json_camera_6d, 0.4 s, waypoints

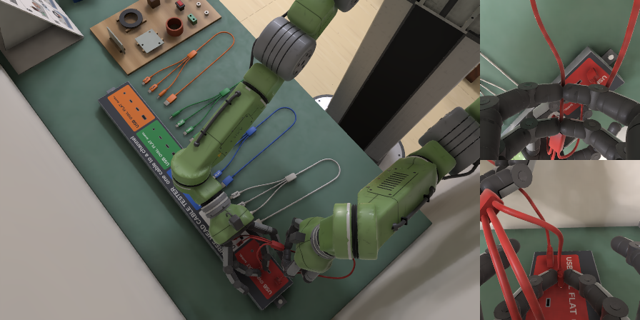R 46 226 893, 58 81 5, -77 57 -27, 87, tips 18 -46 147, 18 57 147, -18 10 147, -18 -9 148. L 109 182 853, -23 32 92, -20 91 -36, 0, tips 19 9 131, 18 -5 132, -18 -6 132, -18 8 132. Base. Camera 980, 6 -36 -93
{"right": {"position": [0.046, 0.226, 0.893], "rotation": [0.248, -0.122, -0.961, -0.773, 0.573, -0.273], "gripper": 0.087, "thumb": [0.018, -0.046, 0.147], "index": [0.018, 0.057, 0.147], "middle": [-0.018, 0.010, 0.147], "ring": [-0.018, -0.009, 0.148]}, "left": {"position": [0.109, 0.182, 0.853], "rotation": [0.952, 0.267, 0.147, -0.200, 0.910, -0.363], "gripper": 0.000, "thumb": [0.019, 0.009, 0.131], "index": [0.018, -0.005, 0.132], "middle": [-0.018, -0.006, 0.132], "ring": [-0.018, 0.008, 0.132]}, "base": [0.000, 0.000, 0.000]}

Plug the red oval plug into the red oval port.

{"right": {"position": [0.066, 0.226, 0.890], "rotation": [0.320, -0.005, -0.947, -0.774, 0.576, -0.265], "gripper": 0.087, "thumb": [0.018, -0.047, 0.146], "index": [0.018, 0.057, 0.147], "middle": [-0.018, -0.002, 0.143], "ring": [-0.018, 0.002, 0.143]}, "left": {"position": [0.108, 0.176, 0.857], "rotation": [0.932, 0.343, 0.121, -0.279, 0.888, -0.365], "gripper": 0.000, "thumb": [0.019, 0.001, 0.126], "index": [0.018, 0.006, 0.124], "middle": [-0.018, 0.006, 0.125], "ring": [-0.018, -0.004, 0.125]}, "base": [0.000, 0.000, 0.000]}
